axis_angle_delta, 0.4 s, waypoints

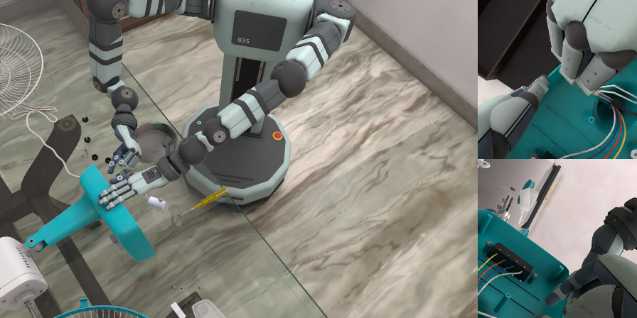R 580 -300 169, 88 -37 -30, 44 87 22, 5, tips 13 26 104, 13 52 105, 6 37 62, -8 34 55. L 639 -249 151, 36 -34 -87, -53 69 -49, 27, tips 47 -87 62, 22 -121 81, 4 -132 82, -15 -122 81. Camera 1059 -27 1133, -51 3 -86, -13 99 11

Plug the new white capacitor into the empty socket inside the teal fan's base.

right position: -2.4 0.1 1.3; rotation: 0.27 0.96 0.01 0.2; gripper: 2.1; thumb: 0.0 -1.1 0.0; index: 0.0 1.2 0.0; middle: 0.0 0.0 0.0; ring: 0.0 0.0 0.0
left position: -0.4 0.6 0.1; rotation: 0.41 0.91 0.05 4.3; gripper: 2.4; thumb: 0.0 0.0 0.1; index: 0.1 0.1 0.1; middle: 0.0 0.4 0.4; ring: 0.1 2.1 1.7
